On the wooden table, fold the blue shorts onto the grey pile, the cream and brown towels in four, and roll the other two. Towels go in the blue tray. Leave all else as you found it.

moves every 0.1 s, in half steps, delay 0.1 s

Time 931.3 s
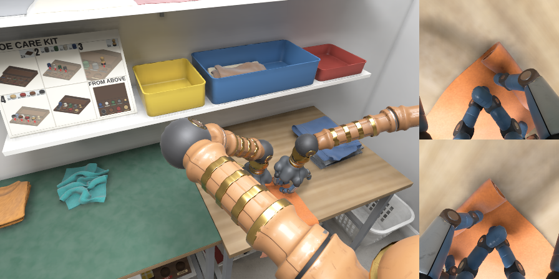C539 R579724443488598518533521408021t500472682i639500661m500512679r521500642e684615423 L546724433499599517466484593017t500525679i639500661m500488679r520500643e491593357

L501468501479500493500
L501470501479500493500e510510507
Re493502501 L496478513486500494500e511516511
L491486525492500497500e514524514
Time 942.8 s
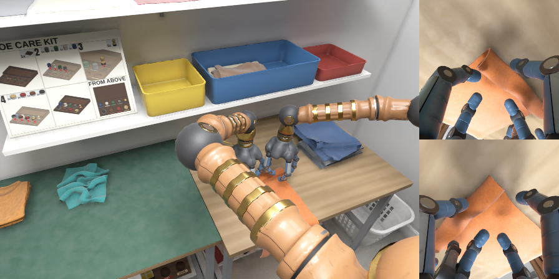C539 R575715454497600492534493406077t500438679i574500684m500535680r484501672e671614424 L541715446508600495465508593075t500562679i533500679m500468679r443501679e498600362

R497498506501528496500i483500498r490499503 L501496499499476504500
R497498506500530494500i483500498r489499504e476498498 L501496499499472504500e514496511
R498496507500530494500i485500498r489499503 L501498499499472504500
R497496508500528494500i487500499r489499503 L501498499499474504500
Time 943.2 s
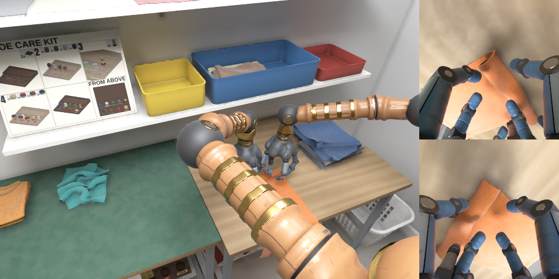C539 R575715456498600493514493401075t500438679i553500682m500532679r474502675e670614424 L540714447507600495447508584075t500562679i532500679m500468679r440501679e499599363

R497498508500530494500i488500498r489498502 L501498499499474504500
R500496508500530494500i488500498r489498502 L501498499499474504500
R500496508501530496500i489500498r489498502 L501498499499474504500r500498500e517498512
R500496511501532496500r489497502 L500498497500474506500
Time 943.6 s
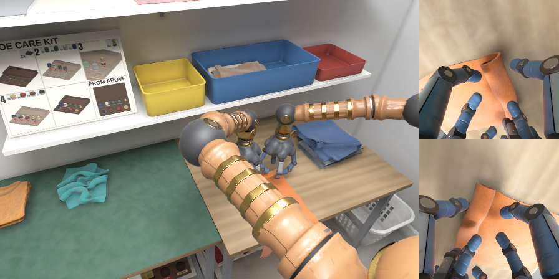C539 R575715457500600493493493400075t500438679i538500680m500532679r462503677e668614423 L540714448506600494429508570075t500562679i532500679m500468679r436502679e500598364

R501496513499532496500r489497501 L497498497500474506500
R501496513499532496500r489496501e477502497 L499500496499474504500
R501496513500534497500i499500500r489496501e482498498 L499500496499474504500
R500496511500532497500r489497501 L500498497499474504500
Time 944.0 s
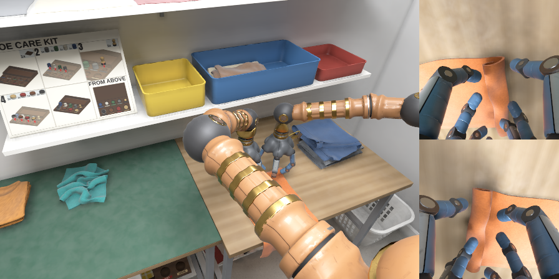C539 R574715459502600494471494405075t500438679i533500679m500532679r451502679e665613423 L539714448504600493415507553075t500562679i532500679m500468679r435502679e502597365

R500496506500524497500r489499500 L500498497500480503500
R500498500500512497500
L500498497
hold
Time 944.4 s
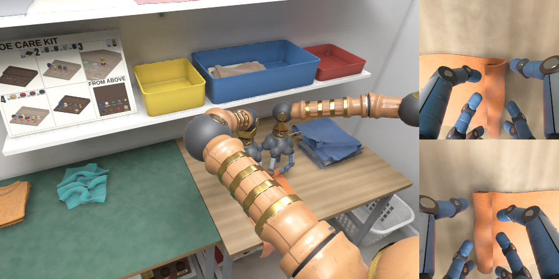C539 R574714461503600493457495410075t500438679i532500679m500532679r439500679e664613423 L539714448503600493410505542075t500562679i532500679m500468679r437500679e502596365

Rr499500500
hold
L501500499
R500508500 L501508501
R497518503497500500500 L501518501497500500500e518528513
R494522506496500499500 L503522503496500499500e522530514
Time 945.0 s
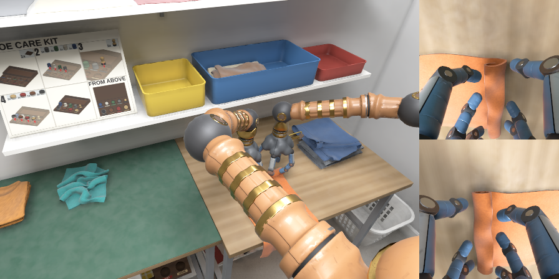C539 R574715461503600493457495410075t500438679i532500679m500532679r438500679e663613423 L539715448503600493410505543075t500562679i532500679m500468679r437500679e503597366

R494522506 L501522504
R497524500 L501522501
R501520499500500500500 L501520499500500500500
R500520497 L503520497
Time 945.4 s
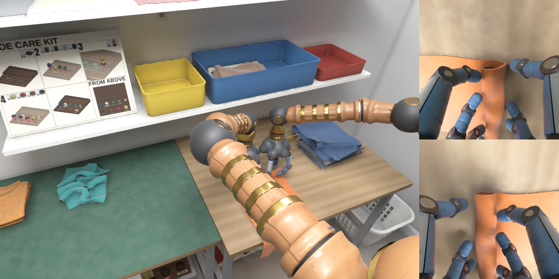C539 R573721463503600491457493410075t500438679i532500679m500532679r438500679e659618422 L539721449504600491410507543075t500562679i532500679m500468679r437500679e505602367

R500520497 L503520497
R500512497 L501512499
R501502499
hold
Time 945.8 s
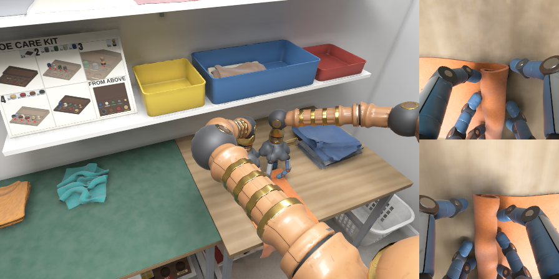C539 R573725462503599491457493410075t500438679i532500679m500532679r438500679e658621421 L539725449504600491410507542075t500562679i532500679m500468679r438500679e506605368

L500498497
L500498497
hold
Lt500484501r509500501
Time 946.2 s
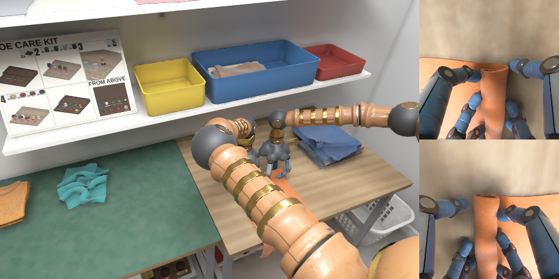C539 R573725462503600491457493410075t500438679i532500679m500532679r438500679e658621421 L539725449504600491410507543075t500562679i532500679m500468679r438500679e506605368

Lt500491504r507500502
Lt500491504r507500502
Lt500487501r507500502
Lt500484499r507500502
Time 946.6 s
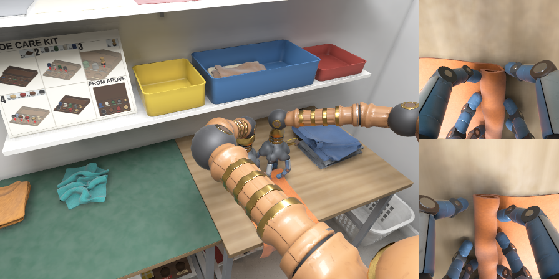C539 R573725462504600491457493410075t500438679i532500679m500532679r438500679e658621421 L539725449503600491410507543064t500551683i532500679m500468679r445500681e506605368

Lt500482498r507500502
Lt500482496r509500500
Lt500487497r509500500
Lt500493498r510500499
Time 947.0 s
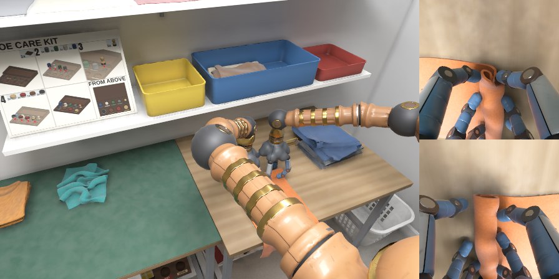C539 R573725463504600491457493410075t500438679i532500679m500532679r438500679e658621421 L539725449504600491410507543041t500528680i532500679m500468679r454500683e506605368

Lt500499500r511500499
Lr512500498
Lr512500497
Lr511500497
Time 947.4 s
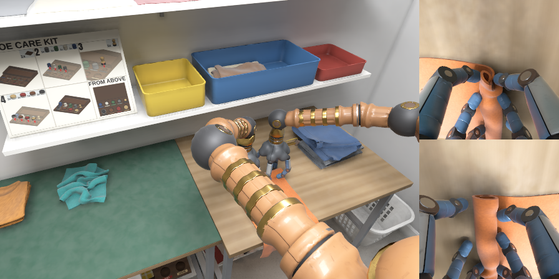C539 R573725462504600491457493410075t500438679i532500679m500532679r438500679e658621421 L539725449504600491410507543038t500525679i532500679m500467679r466500682e506605368

Rt500517500r511500501
Rt500509504r507500502
Rt500510504r507500503
Rt500512502r507500502
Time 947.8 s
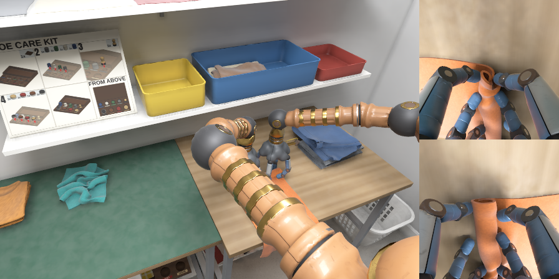C539 R573725462504600491457493410064t500448682i532500679m500532679r445500681e658621421 L539725449504600491410507543038t500525679i532500679m501467679r473501680e506605368

Rt500516500r507500502
Rt500518498r509500501
Rt500519496r508500501
Rt500514496r509501501
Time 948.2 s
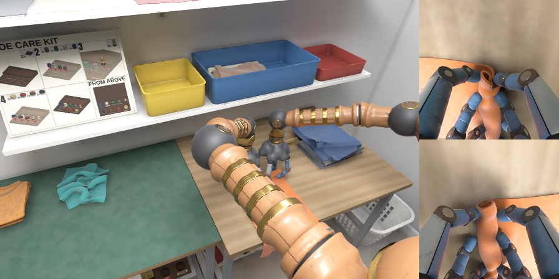C539 R573725463503600491457493410046t500466682i532500679m500532679r452500683e658620421 L539725449504600491410507543038t500525679i532500679m501467679r473501680e506605368

Rt500507498r510501500
Rt500501499r511501499
hold
Rr506500499
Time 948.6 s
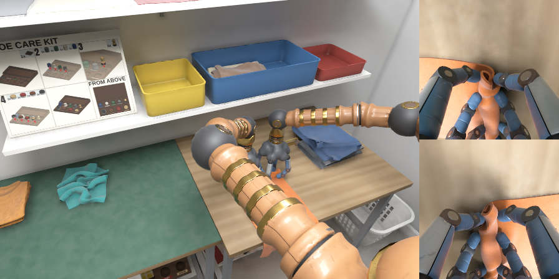C539 R573725463503600491457493410037t500476679i532500679m500532679r463501683e658620421 L539725449504600491410507543038t500525679i532500679m501467679r473501680e506605368

Rr505500499
Rr506500499
R500498497503500500500 L500498497501500501500
R501496496506500503500 L501498496506500503500
R503496497510500504500e511490503 L501496496510498504500e497486500
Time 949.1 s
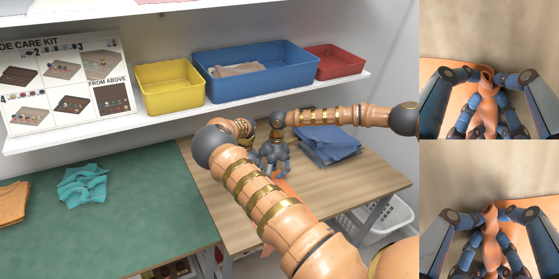C539 R573725462503600492457494410037t500476679i532500679m500532679r468501682e658620421 L539725449503600491410507543038t500525679i532500679m501467679r473500680e506605368

R501496496514500506500 L501494496516500504500
R502494493518500507500 L503494494518500507500e485484490
R502494493521500507500 L502496493520500509500e479498487
R503494494521500507500 L502496493521500507500
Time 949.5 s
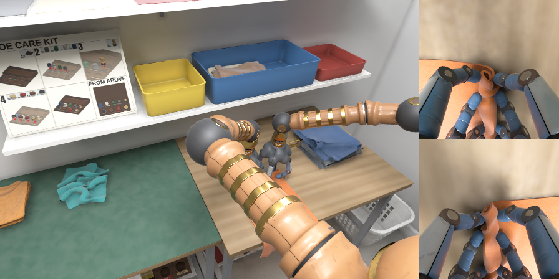C539 R573725462499600502458502409037t500476679i532500679m500532679r470501682e664616423 L539724449499600502410498543038t500525679i532500679m501467679r474500679e503599366

R502496493520500509500 L503494494520500506500e482494487
R503494494520500509500 L503494494520500506500e479502484
R504496493520500506500 L504496493521500507500
R503496492520500506500 L504496493521500507500e489496491
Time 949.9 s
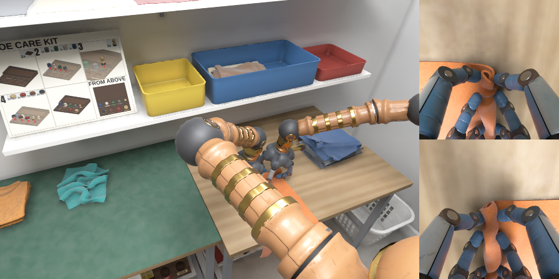C539 R573724462493598518457514411037t500476679i532500679m500532679r470501682e671613424 L539723449494598517410487541038t500525679i532500679m501467679r474500679e497596362

R502492493520500509500 L502494493521500507500e485508490
R503496494520500509500 L500498492520500506500e476528484
R503498494520500506500 L502496493521500507500
R503498489520500506500 L503498492521500507500
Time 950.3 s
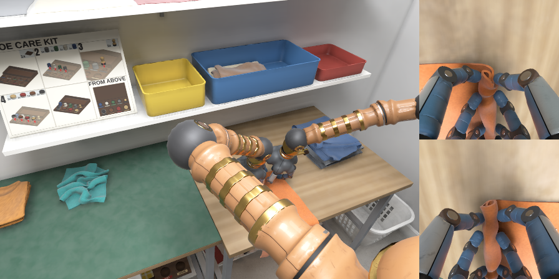C539 R574723461488594533456525414037t500476679i532500679m500532679r470501682e675610424 L540723448488594533411476539038t500525679i532500679m500467679r474500679e493597358

R504498484518500507500 L506500486518500507500
R507498485517500506500 L506496483517500506500
R507498485517500506500 L506496483517500506500
R506498483517500506500e506512500 L506500483517500506500e494518497
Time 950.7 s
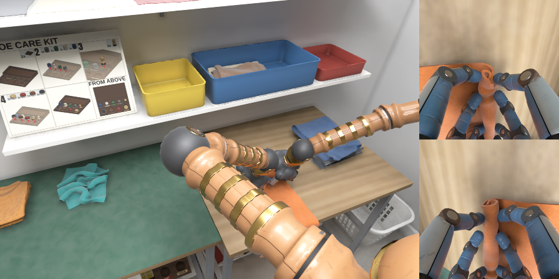C539 R574722459484588546455534418037t500476679i532500679m500532679r470501682e678611424 L540722446484587546413466534038t500525679i532500679m500468679r474500679e490599356

R504498484517500506500e503512500 L507500485517500506500
R504498490511500503500 L504498490
R501496496504500501500 L501496496504500501500
hold
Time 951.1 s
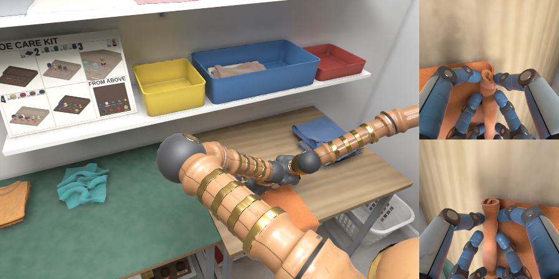C539 R575722457480581555453541422037t500476679i532500679m500532679r470501682e679613424 L541722444481581555414459530038t500525679i532500679m500468679r475500679e488602355

hold
hold
hold
R503498492492500497500 L503498492492500497500
R506498486483500494500 L506500486483500494500
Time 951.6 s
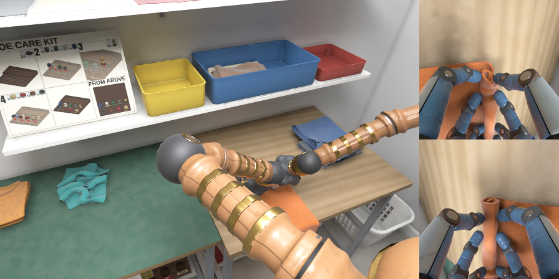C539 R575722457480581555453542422037t500476679i532500679m500532679r470501682e680613424 L541722444480581555414459530038t500525679i532500679m500468679r475500679e488602354

R504498484480500494500 L506500486480500494500
R504500484480500494500 L504500484480500494500
R506500486483500494500 L506498483483500494500
R506500486486500494500 L506498483486500494500
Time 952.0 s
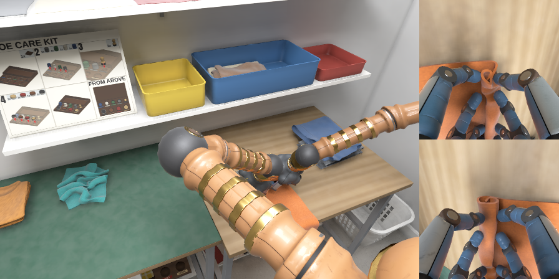C539 R576722454484589544455533417037t500476679i532500679m500532679r470501682e679610424 L542722441484588544412467535038t500525679i532500679m500468679r475500679e489597355

R506498483487500496500 L507500485487500496500
R506498483487500496500 L506500486487500496500e513490510
R506500486487500496500 L506498486487500496500e511490509
R506500486490500496500e492498500 L504498484487500496500
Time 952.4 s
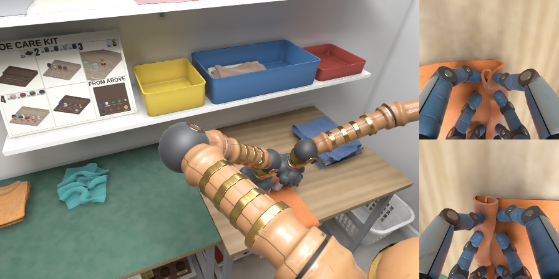C539 R577723450488593534456526414037t500476679i532500679m500532679r470501682e679608424 L544723437488593535411474538038t500525679i532500679m500468679r475500679e490594356

R504500484490500496500e494496500 L506500483489500497500
R504498484490500496500e494502500 L506500486492500497500
R504500490493500498500e494506500 L504500490494500497500
hold
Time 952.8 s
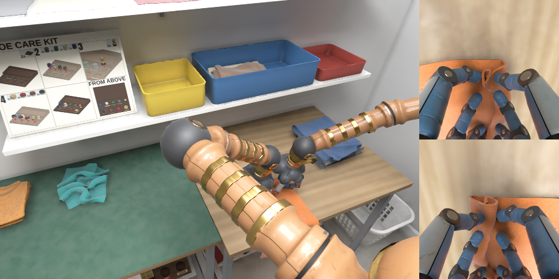C539 R578723447490596527457520412037t500476679i532500679m500532679r470501682e678607424 L545723434490596527411480540038t500525679i532500679m500468679r475500679e491593357

hold
hold
hold
hold
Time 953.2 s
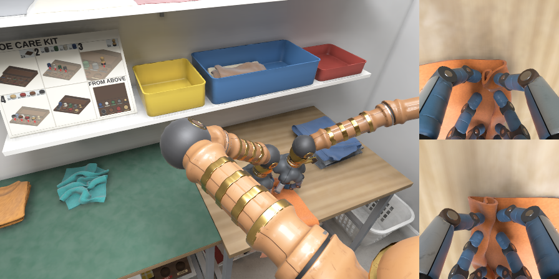C539 R579723447490596526456519412037t500476679i532500679m500532679r470501682e678607424 L545723434491596526410481540038t500525679i532500679m500468679r475500679e491593356

R501500499
R503500500
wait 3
R500498500 L500500500
R497498506503500500500 L494498506501500501500
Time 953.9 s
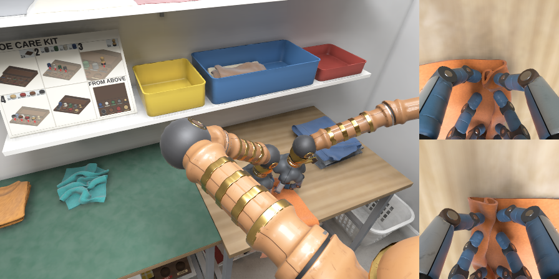C539 R579723447490596526456519412037t500476679i532500679m500532679r470501682e679607424 L545723434491596526410481540038t500525679i532500679m500468679r475500679e491593356

R494498514506500500500 L490498513506500503500
R493498518507500502500 L488498517507500502500
R493498518508500503500 L488498517507500502500
R494496517508500503500 L488496517508500503500
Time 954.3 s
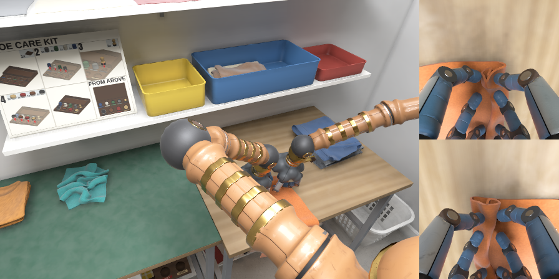C539 R578723450490595529456522413037t500476679i532500679m500532679r470501682e677608424 L543723436490595529411478539038t500525679i532500679m500468679r475500679e491594356

R496496518508500503500 L490496515508500503500
R496496518507500504500 L489496514508500503500
R494498517506500503500 L487496515507500504500
R494498517507500502500 L488496517506500503500
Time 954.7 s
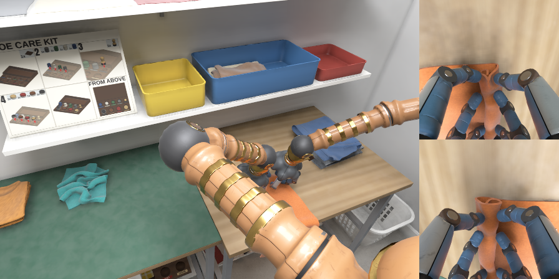C539 R576723455487593534456526414037t500476679i532500679m500532679r470501682e677608424 L540722441488593534411475538038t500525679i532500679m500468679r475500679e490594356

R494498517508500503500e492502500 L490498515507500502500
R497498508 L494498508
R499496501
hold
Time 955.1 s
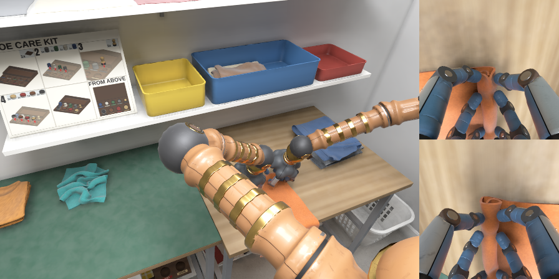C539 R575723458486591538455529415037t500476679i532500679m500532679r470501682e676608424 L538722444487592538412472537038t500525679i532500679m500468679r475500679e490595356

hold
hold
hold
R500494500492500497500 L500494500492500497500
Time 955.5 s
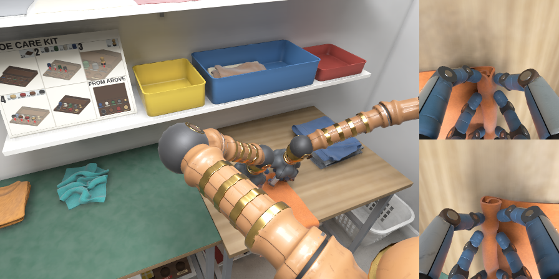C539 R575722459486591538455529415037t500476679i532500679m500532679r470501682e676608424 L538722444487591538412472537038t500525679i532500679m500468679r475500679e490595356

R500490503483500494500 L499490501483500494500e514490511
R500492503487500496500 Le514492511
L501496499496500499500
hold
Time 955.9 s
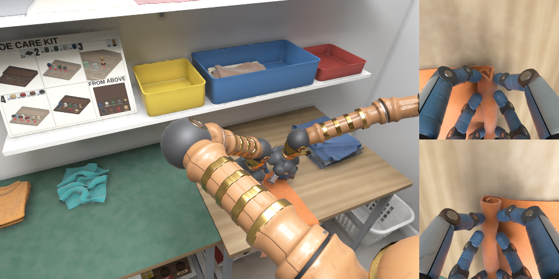C539 R574721459489595531456523413037t500476679i532500679m500532679r470501682e675607424 L538721445489594531411477539038t500525679i532500679m500468679r475500679e491593357

hold
hold
hold
L501500499
L501500499
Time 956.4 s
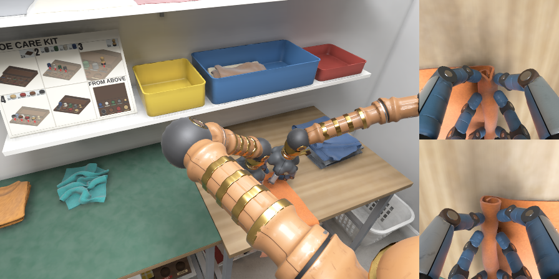C539 R575721459489595530456523413037t500476679i532500679m500532679r470501682e675607424 L538721444489595530411477539038t500525679i532500679m500468679r475500679e492593357

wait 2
Li507500499m500493499
hold
Li507500499m500492499
Li510500501m500490501
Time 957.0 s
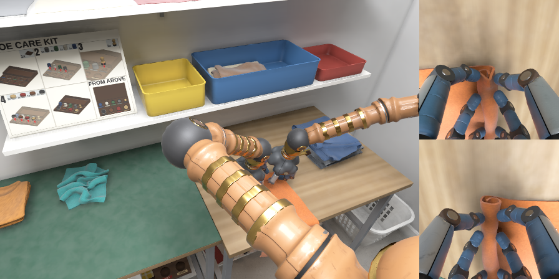C539 R575722459489595530456523413037t500476679i532500679m500532679r470501682e675607424 L538721444489595530411477539042t500525679i536500678m500463678r475500679e492593357

Li511500501m500489501
Li511500501m500489501
Li511500501m500489501
Li511500500m500489500
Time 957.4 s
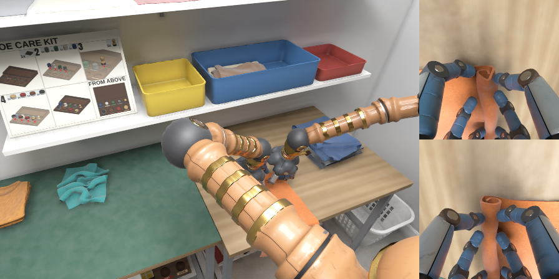C539 R575722459489595530456523413037t500476679i532500679m500532679r470501682e675607424 L538721444489595530411477539054t500525679i548500679m500452679r475500679e492593357

Li511500500m500489500
Li508500500
hold
hold
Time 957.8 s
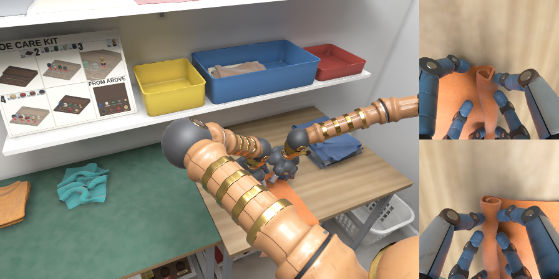C539 R575722459489595530456523413037t500476679i532500679m500532679r470501682e675607424 L538721444489595530411477539066t500525679i560500679m500440679r475500679e492593357

Ri507500499m500507499
hold
Ri507500499m500507499
Ri509500500m500509500
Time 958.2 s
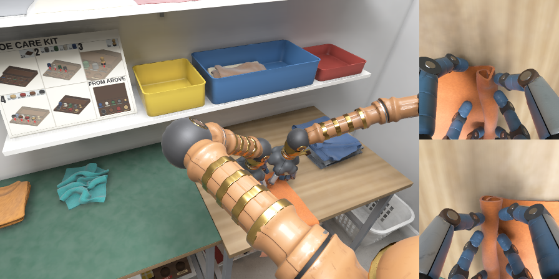C539 R575722459489595530456523413042t500476679i538500678m500537678r470501682e675607424 L538721444489595530411477539067t500525679i562500679m500438679r475500679e492593357

Ri510500500m500510500
Ri511500501m500511501
Ri511500501m500511501
Ri512500501m500512501
